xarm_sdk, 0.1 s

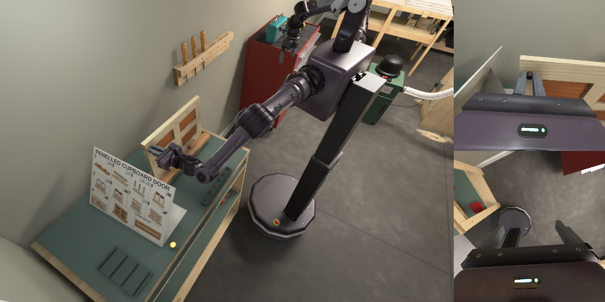R 430 -275 330, 0 0 -100, 0 -100 0, 110. L 401 732 276, 96 25 -13, 25 -97 0, 12. Base. Camera -257 997 1050, 43 -48 -76, -71 -70 5
right.set_servo_cartesian([430.0, -275.5, 330.3, 180.0, 0.1, 0.0])
right.set_gripper_position(850)
left.set_servo_cartesian([401.3, 732.1, 276.0, -179.1, -82.3, 13.7])
left.set_gripper_position(95)
base.move(0.0, 0.0, 0.0)

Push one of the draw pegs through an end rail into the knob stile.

right.set_servo_cartesian([430.1, -275.6, 330.2, 180.0, 0.1, 0.0])
left.set_servo_cartesian([401.5, 731.5, 275.6, -176.7, -82.5, 11.3])
left.set_gripper_position(172)
base.move(-0.1, 0.0, 0.0)
